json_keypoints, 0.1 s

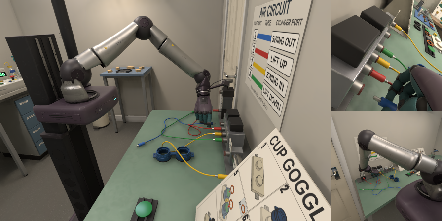R 595 97 38, 11 -10 -99, 0 -99 10, 1, tips 17 35 105, 19 57 107, 6 45 63, -10 43 56, -22 42 51. Base. Camera 585 -603 454, -23 87 -43, 97 22 -7
{"arm": {"points": [582.2, 109.3, 156.5, 595.2, 107.7, 36.8, 595.3, 87.1, 38.9], "thumb": [17.3, 35.3, 105.4], "index": [18.6, 56.7, 106.8], "middle": [6.2, 45.2, 62.7], "ring": [-10.0, 43.2, 55.7], "little": [-21.7, 41.5, 51.1]}, "base": [0.0, 0.0, 0.000]}

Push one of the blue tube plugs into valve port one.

{"arm": {"points": [597.7, 109.8, 155.5, 612.7, 107.6, 36.0, 612.5, 87.7, 38.0], "thumb": [19.3, 49.8, 98.0], "index": [21.6, 43.8, 98.8], "middle": [6.2, 44.5, 62.6], "ring": [-10.1, 43.5, 55.5], "little": [-21.3, 41.5, 51.1]}, "base": [0.1, 0.0, 0.001]}
